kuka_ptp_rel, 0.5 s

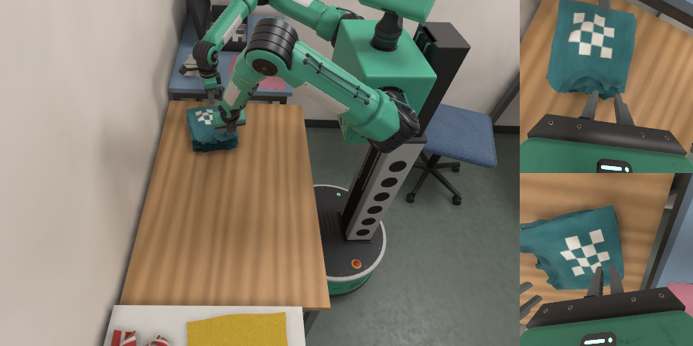R joints 101 41 -114 100 -83 74 45, 584 -214 117, -5 -1 -100, 20 -98 0, 12. L joints 125 -1 -147 108 -30 10 149, 518 -48 107, 8 -40 -91, -98 -20 0, 31. Torso joints 627. Base. Camera 499 923 999, -8 -64 -76, -100 6 5

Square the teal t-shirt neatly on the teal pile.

R: PTP_REL {A1 -0.93, A2 2.83, A3 -1.62, A4 2.99, A5 -2.18, A6 -1.29, A7 0.51}
L: PTP_REL {A1 -0.32, A2 -6.50, A3 -0.02, A4 -4.62, A5 -4.20, A6 7.56, A7 8.55}
